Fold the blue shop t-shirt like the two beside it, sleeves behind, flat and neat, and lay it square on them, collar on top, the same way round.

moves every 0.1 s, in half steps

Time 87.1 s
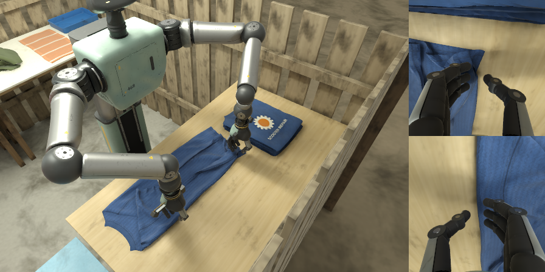C546 R466752386501600501423500563024t500479645i523520646m500520646r477520646e403646365 L531752469500600500577500437024t500522645i523480646m500480647r477480647e543643532

R504490540505498496500
R504490550503500498500
R502490562503500498500
R504490570505500496500
R506492579505500496500
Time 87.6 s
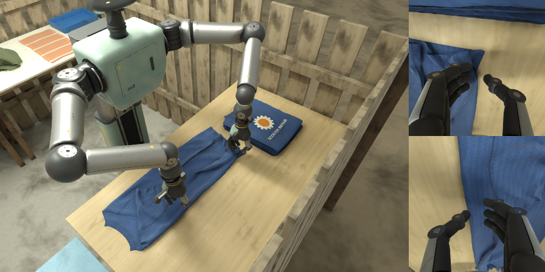C546 R467749401504600505422500563024t500479645i523520646m500520646r477520646e406646365 L531752469500600500577500437024t500522645i523480646m500480647r477480647e543643532

R506492589505500496500
R507492593505500496500e544504514
R508492598505500496500e552504518
R509494599505500496500e557510524
R510496604505500496500e562510528
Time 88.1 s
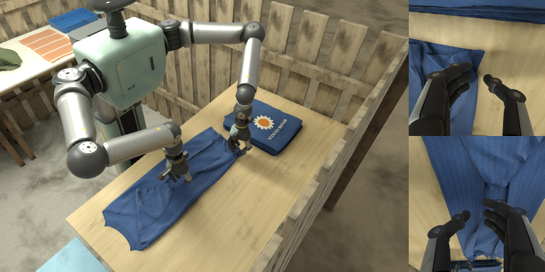C546 R470747427508599509423500563024t500479645i523520646m500520646r477520646e419648370 L531752469500600500577500437024t500522645i523480646m500480647r477480647e543644532

R513496601506500495500
R515496597506500495500
R517496590505500496500
R518498582505500496500
R521500575505500496500
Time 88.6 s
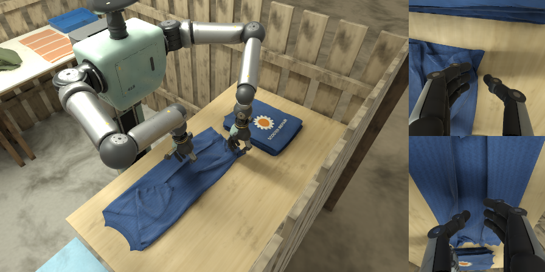C546 R474746453511598514423500563024t500479645i523520646m500520646r477520646e436652381 L531752469500600500577500437024t500522645i523480646m500480647r477480647e543644532

R524502573505500496500
R527502573505500496500
R529502576e551510552
R532504577503500498500e550508557
R532506577503500498500e546512558
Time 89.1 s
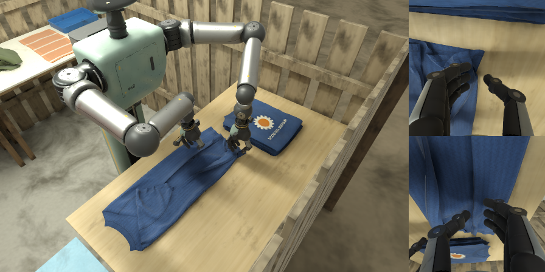C546 R482747473514598517423500563024t500479645i523520646m500520646r477520646e450655395 L531752469500600500577500437024t500522645i523480646m500480647r477480647e543643532

R531506572502500496500e541514559
R531506569503500495500e535510554
R530508568
R529508563503500498500
R527508560505500496500
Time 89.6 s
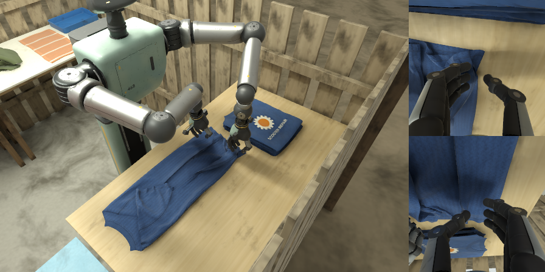C546 R491749492516597520423500563024t500479645i523520646m500520646r477520646e459658411 L531752469500600500577500437024t500522645i523480646m500480647r477480647e543643532

R525508551
R522508544503500498500
R517508538503500498500
R515508532502500496500
R513508526502500496500 L497502500
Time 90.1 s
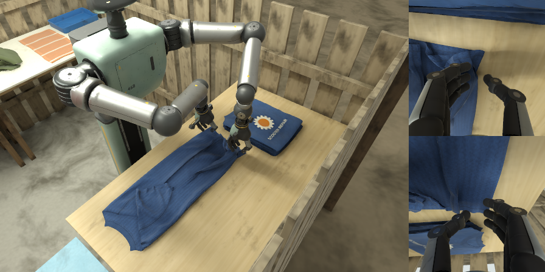C546 R497751503518596522423500563024t500479645i523520646m500520646r477520646e463661421 L531752470500600500577500437024t500522645i523480646m500480647r477480647e543643532

R509510518503500498500
R506510511 L497504500
R505510509 L497508500
R503512508 L497510500
R502514506 L498512501
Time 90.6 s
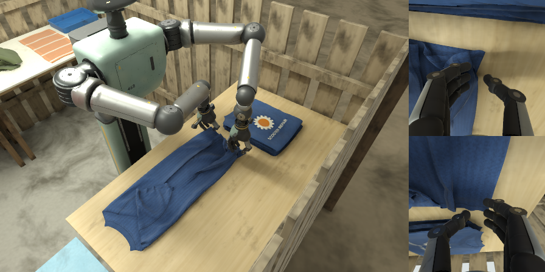C546 R500754508519595523423500563024t500479645i523520646m500520646r477520646e464664424 L531753469500600500577500437024t500522645i523480646m500480647r477480647e543644532

R501514504 L497512500
R500514503 L497514500
R500514503 L497514500
R500514503 L498514501
R500510503 L498512501
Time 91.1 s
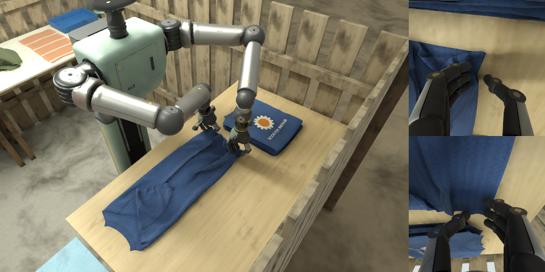C546 R500758509519595523423500563024t500479645i523520646m500520646r477520646e464666426 L531757469500600500577500437024t500522645i523480646m500480647r477480647e543647531

R498508501 L497512500
R498508501 L497510500
R497508500 L497508500
L498506501
R497502500
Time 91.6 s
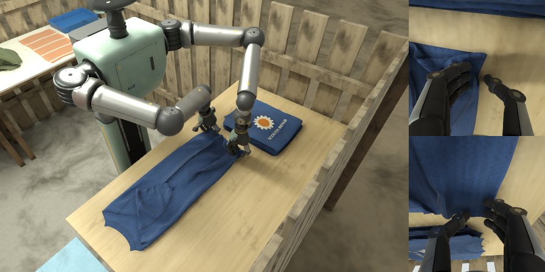C546 R501760509519595524423500563024t500479645i523520646m500520646r477520646e463667426 L531760470500600500577500437024t500522645i523480646m500480647r477480646e543648530

hold
hold
R499502498
R499504498
hold
Lr500501500
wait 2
R498502501
R498504501i500500501
Lr500500501
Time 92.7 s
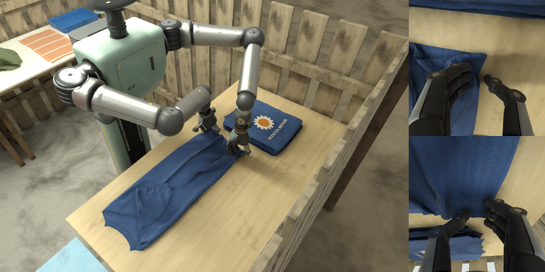C546 R501760509519595524423500563024t500478645i523519646m500520646r477520646e463668426 L531760470500600500577500437024t500522645i523480646m500480647r477480647e543648531

hold
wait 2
R497502500500500497500
Lr500499499
hold
L499502498
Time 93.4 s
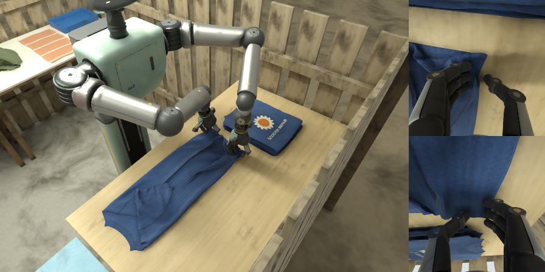C546 R500760509519595524423500563024t500478645i523519647m500520646r477520646e463668426 L531760470500600500577500437024t500522645i523480646m500480647r477480646e543648531

R498504501 L500502497
R496504501i500502500 L502500496
R494504502 L505500496
R492504503i500503501 L506500495
R494502505 L506500495
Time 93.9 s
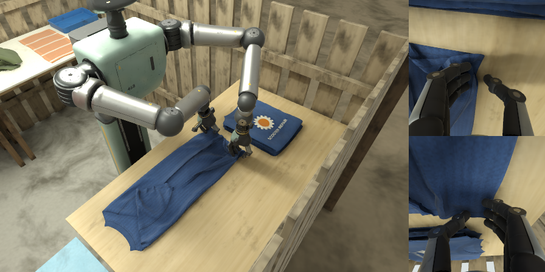C546 R500760509519595524423500563024t500478645i523518646m500520646r477520646e463668426 L533760468500600500577500437024t500522645i523480646m500480647r477479646e543648530

R491502505i500504502 L507500492
R489502506i500505502 L508502491r500501501
R489502506i500505502 L511502491
R489502509i500506502 L511500491
R489504509 L511500491
